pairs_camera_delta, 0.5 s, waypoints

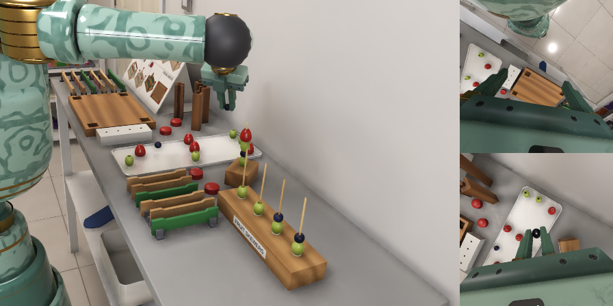R -6 -129 1166, 7 68 73, 94 21 -28, 17. L -477 -291 1128, -8 90 43, -74 -35 58, 110. Base. Camera 548, 8 -90 -43

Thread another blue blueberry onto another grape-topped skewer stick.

R: position x=+20 y=+15 z=-127 rotation rx=-1.9 ry=+17.1 rz=+8.4 grip=-2 | L: position x=+0 y=-1 z=+0 | base forward=+0 left=-1 turn_left=+0.0
